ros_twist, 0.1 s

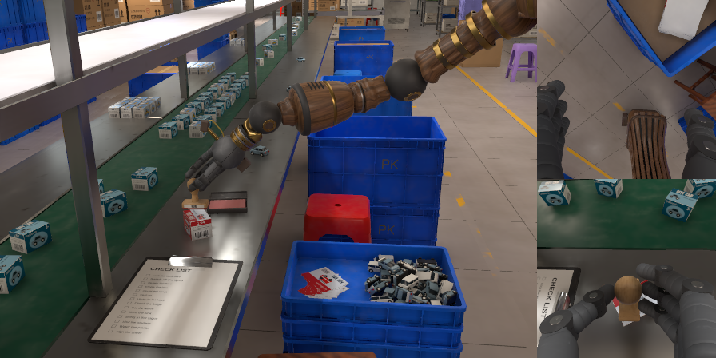R 583 -775 140, 57 -47 -68, -63 -77 0, 27, tips 0 -21 144, 23 20 146, 0 24 147, -23 20 146. L 699 236 236, 0 0 -100, 0 -100 0, 126, tips 0 76 145, 23 -74 147, 0 -74 147, -23 -74 147. Camera 1193 336 602, -56 -75 -34, -80 60 -2

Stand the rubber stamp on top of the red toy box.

right_twist: {linear: {x: -0.010, y: -0.023, z: -0.022}, angular: {x: 0.00, y: 0.00, z: 0.00}}
right_gripper: {position: 0.013}
right_thumb: {thumb_x: 0.000, thumb_y: 0.000, thumb_z: 0.000}
right_index: {index_x: 0.000, index_y: 0.000, index_z: 0.000}
right_middle: {middle_x: 0.000, middle_y: 0.000, middle_z: 0.000}
right_ring: {ring_x: 0.000, ring_y: 0.000, ring_z: 0.000}
left_twist: {linear: {x: 0.000, y: 0.000, z: 0.000}, angular: {x: 0.00, y: 0.00, z: 0.00}}
left_gripper: {position: 0.126}
left_thumb: {thumb_x: 0.000, thumb_y: 0.000, thumb_z: 0.000}
left_index: {index_x: 0.000, index_y: 0.000, index_z: 0.000}
left_middle: {middle_x: 0.000, middle_y: 0.000, middle_z: 0.000}
left_ring: {ring_x: 0.000, ring_y: 0.000, ring_z: 0.000}
